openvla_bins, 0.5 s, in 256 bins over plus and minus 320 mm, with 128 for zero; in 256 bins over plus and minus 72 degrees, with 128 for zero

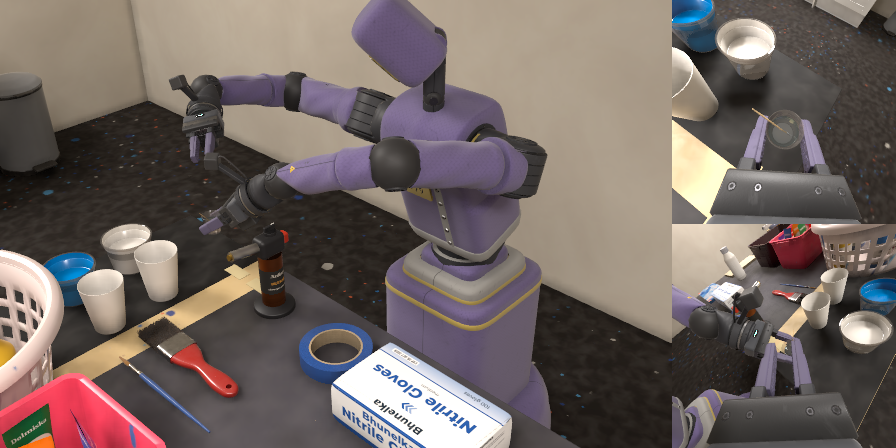R -245 -128 1401, 6 75 -65, -97 21 14, 17. L -226 -4 1400, -76 39 52, 29 -51 81, 35. Camera 792, -4 -85 -52

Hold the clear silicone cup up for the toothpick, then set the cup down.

128 128 128 128 128 128 62 129 143 137 128 128 128 126
